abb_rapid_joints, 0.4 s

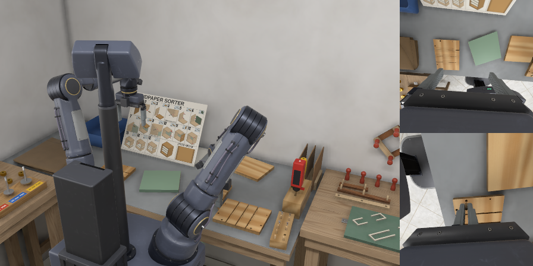R joints 15 23 27 125 -43 48 -46, 355 -181 63, 0 0 -100, 100 0 0, 6. L joints -7 12 -1 82 -20 88 8, 442 262 294, 0 0 -100, 0 -100 0, 110. Torso joints 465. Base. Camera -900 -705 1019, 81 39 -43, 43 -90 0
T_ROB_R: MoveAbsJ [14.7,22.9,27.3,124.5,-42.6,47.9,-46.0], vmax, fine, tool0;
T_ROB_R: g_MoveTo 6.2;
T_ROB_L: MoveAbsJ [-7.4,12.3,-0.5,82.4,-19.8,87.9,8.1], vmax, fine, tool0;
T_ROB_L: g_MoveTo 110.0;
Set_torso [465.1];
Set_base [0.0,0.0,0.0];

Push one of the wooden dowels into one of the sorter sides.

T_ROB_R: MoveAbsJ [15.2,23.8,26.8,124.7,-43.1,46.8,-46.1], vmax, fine, tool0;
T_ROB_R: g_MoveTo 0.0;
